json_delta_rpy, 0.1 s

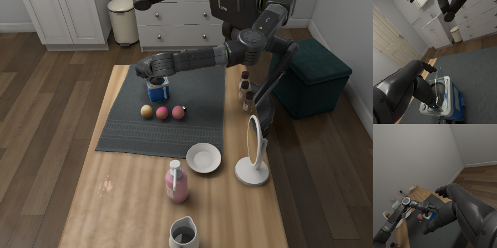R 481 -150 319, 27 89 -36, 96 -29 0, 96, tips 15 -12 123, 21 106 124, 4 106 125, -13 107 122, -28 104 102. L 631 30 67, -12 -24 -96, 13 96 -26, 85, tips 15 3 124, 23 -95 127, 6 -99 125, -10 -40 65, -21 -39 59. Camera 1149 762 751, -47 -50 -73, -71 70 -2

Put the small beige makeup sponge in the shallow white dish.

{"left": {"position": {"x": 0.5, "y": 0.8, "z": 1.8}, "rotation": {"roll": 0.2, "pitch": -0.1, "yaw": 0.0}, "grip": 0.85, "thumb": {"thumb_x": 0.1, "thumb_y": -1.1, "thumb_z": 0.4}, "index": {"index_x": -0.5, "index_y": -2.3, "index_z": -0.1}}}
